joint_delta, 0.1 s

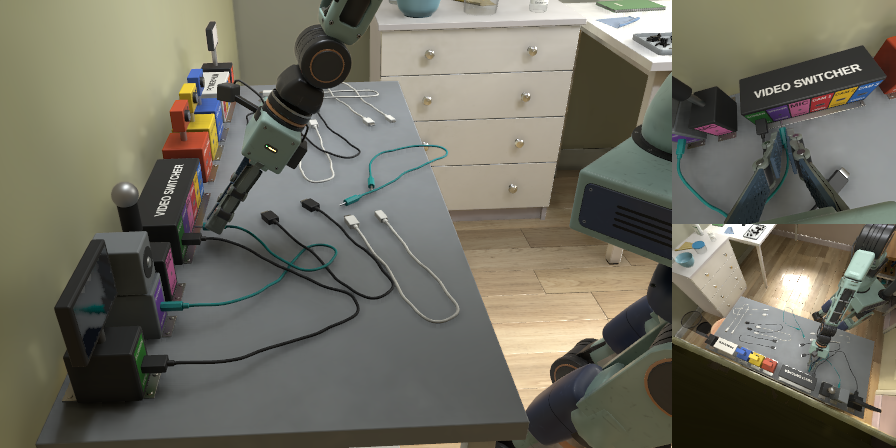R joints -24 45 12 108 -28 -5 10, 525 381 847, 37 43 -82, 75 -66 -1, 10. Torso joints 360. Base. Camera -175 813 1313, 62 -59 -51, -70 -71 -2

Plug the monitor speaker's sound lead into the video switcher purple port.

R505503515477496550501490
